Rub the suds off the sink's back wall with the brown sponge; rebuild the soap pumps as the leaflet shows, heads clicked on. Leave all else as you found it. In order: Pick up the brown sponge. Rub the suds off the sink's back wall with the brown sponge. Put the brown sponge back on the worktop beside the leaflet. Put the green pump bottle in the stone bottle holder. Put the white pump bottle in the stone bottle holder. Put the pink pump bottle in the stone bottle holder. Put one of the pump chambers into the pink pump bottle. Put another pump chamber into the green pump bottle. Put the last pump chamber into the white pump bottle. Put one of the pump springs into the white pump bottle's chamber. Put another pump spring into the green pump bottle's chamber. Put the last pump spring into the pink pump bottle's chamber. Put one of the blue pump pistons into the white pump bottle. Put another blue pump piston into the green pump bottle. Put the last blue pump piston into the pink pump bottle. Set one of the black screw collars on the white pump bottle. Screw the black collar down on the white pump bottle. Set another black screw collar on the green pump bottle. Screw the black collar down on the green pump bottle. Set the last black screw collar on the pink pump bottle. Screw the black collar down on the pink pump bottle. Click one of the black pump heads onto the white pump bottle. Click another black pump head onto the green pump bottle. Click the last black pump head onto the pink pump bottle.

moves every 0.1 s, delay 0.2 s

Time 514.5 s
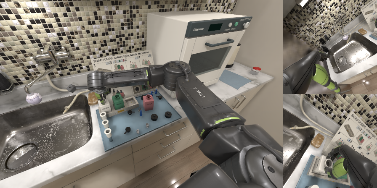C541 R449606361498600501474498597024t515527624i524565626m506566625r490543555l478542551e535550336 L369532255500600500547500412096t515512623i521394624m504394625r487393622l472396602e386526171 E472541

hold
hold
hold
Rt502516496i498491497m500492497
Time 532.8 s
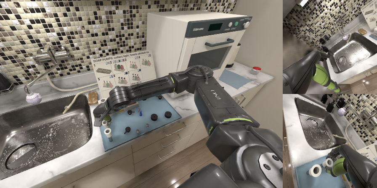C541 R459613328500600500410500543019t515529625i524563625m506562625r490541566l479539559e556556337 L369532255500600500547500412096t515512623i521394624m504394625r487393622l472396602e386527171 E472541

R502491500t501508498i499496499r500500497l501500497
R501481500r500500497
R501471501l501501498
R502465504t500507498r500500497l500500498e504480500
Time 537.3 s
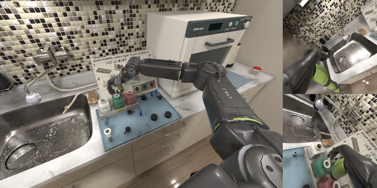C541 R467601368496600503410495543041t515519624i524574625m506575625r490540565l479539557e565552335 L369532255500600500547500412096t515512623i521394624m504394625r487393622l472396602e386526171 E472541

R498500451499502499500i500501500
R498505448499503498500
R497508447499503498500l501500501
R497509447498503498500e489501503
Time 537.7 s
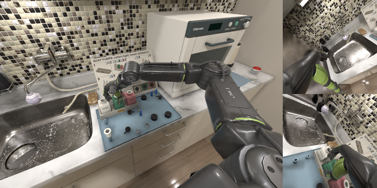C541 R466601346498600502411497546043t515518624i524576625m506575625r490540566l478539559e566551335 L369532255500600500547500412096t515512623i521394624m504394625r487393622l472396602e385526171 E472541

R497508447498503499500e485500503
R498506448499502499500
R499504456499501499500
R499501469499501499500
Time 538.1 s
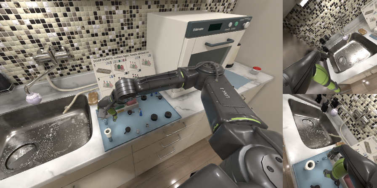C541 R464605325499600501413499549043t515518624i524576625m506576625r490540566l479539560e560552336 L369532255500600500547500412096t515512623i521394624m504394625r487393622l472396602e386527171 E472541

R500500483
hold
R501499499
hold
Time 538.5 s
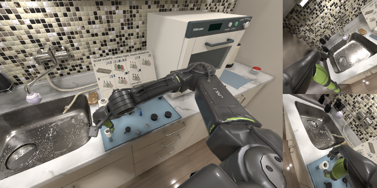C541 R464605317500600500414500550043t515518624i524576625m506576625r490540566l479539560e556553337 L369532255500600500547500412096t515512623i521394624m504394625r487393622l472396602e386526171 E472541

hold
hold
R503507499
R504514499t500506500i500494500m500494500
R504517499t500512500i500488500m500488500
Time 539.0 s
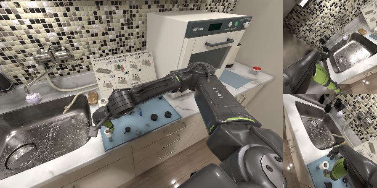C541 R464607316500600500414500550043t515518624i524576625m506576625r490540566l479539560e556554337 L369532255500600500547500412096t515512623i521394624m504394625r487393622l472396602e386526171 E472541

R503516499t500512500i500488500m500488500
R501509499t500511500i500488500m500489500
R501502500t500504500i500495500m500494500
Rt500500499i500499499m500499499
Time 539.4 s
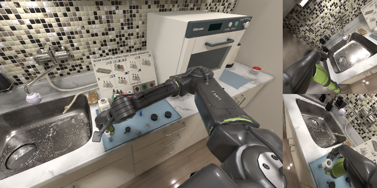C541 R464613316500600500414500550019t515530625i524563626m506563626r490540566l479539560e556558337 L369532255500600500547500412096t515512623i521394624m504394625r487393622l472396602e386526171 E472541

Rt501505498i499499499m500498498r500500499l500500499
Rt501509497i499497499m500497498r500500497l500500497
R502498499
R501492499i499495499m499495499r500500497l501500497e499491501
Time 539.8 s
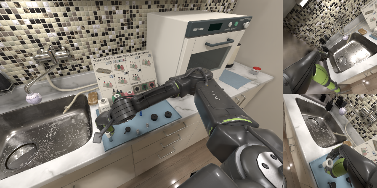C541 R465613316500600500414500550017t515530624i524563625m507562625r490540565l479540558e557558337 L369532255500600500547500412096t515512623i521394624m504394625r487393622l472396602e386526171 E472541

R501483500r500500497l501501498
R501474500m500495498l501501498
R500468502r500500497l500500498
R496467514
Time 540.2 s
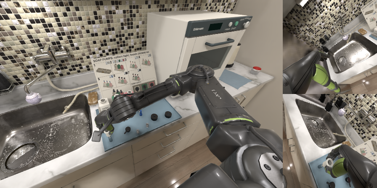C541 R465607316500600500414500550016t515531624i523562626m506562626r490540561l479540555e557553337 L369532255500600500547500412096t515512623i521394624m504394625r487393622l472396602e386526171 E472541

R491470528m500497499r500501497l500500498
R488473537
R486475541
R486476542r500501498l500501498e493490500
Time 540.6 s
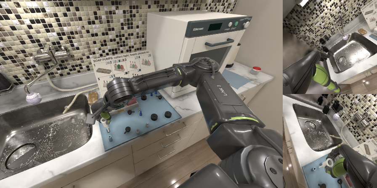C541 R461594327501600500414501550016t515530624i523562625m507562625r490541558l479540553e557547337 L369532255500600500547500412096t515512623i521394624m504394625r487393622l472396602e386526171 E472541

R486478542e490490500
R485481543e486493500
R486486544t500507499r499502499l500501500e483497500
R487496540
